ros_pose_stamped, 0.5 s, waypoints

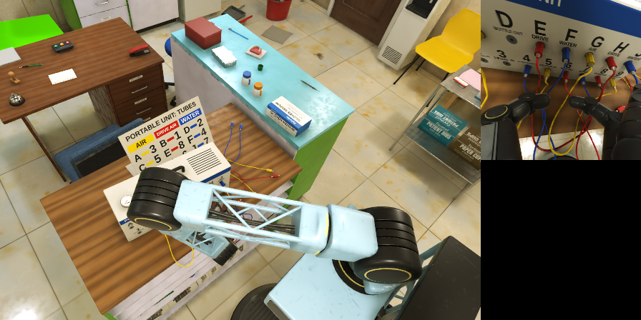R 593 80 86, 73 -27 -63, -20 -96 18, 29, tips 0 -30 159, 30 125 157, 0 22 160, -30 121 160. Base. Camera 147 449 1303, 36 -47 -80, -70 -71 9
pose: {position: {x: 0.5931, y: 0.0800, z: 0.0859}, orientation: {x: 0.903, y: -0.052, z: 0.409, w: 0.124}}
gripper: {position: 0.0290}
thumb: {thumb_x: 0.0000, thumb_y: -0.0299, thumb_z: 0.1590}
index: {index_x: 0.0303, index_y: 0.1253, index_z: 0.1565}
middle: {middle_x: 0.0000, middle_y: 0.0224, middle_z: 0.1600}
ring: {ring_x: -0.0303, ring_y: 0.1213, ring_z: 0.1600}
base: {forward: 0.0000, left: 0.0000, turn_left: 0.000}

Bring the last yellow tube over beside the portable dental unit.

pose: {position: {x: 0.5854, y: 0.1079, z: 0.2012}, orientation: {x: 0.936, y: -0.089, z: 0.340, w: 0.035}}
gripper: {position: 0.0249}
thumb: {thumb_x: 0.0000, thumb_y: -0.0253, thumb_z: 0.1581}
index: {index_x: 0.0303, index_y: 0.1248, index_z: 0.1570}
middle: {middle_x: 0.0000, middle_y: 0.0226, middle_z: 0.1600}
ring: {ring_x: -0.0303, ring_y: 0.1257, ring_z: 0.1557}
base: {forward: 0.0002, left: 0.0000, turn_left: -0.001}
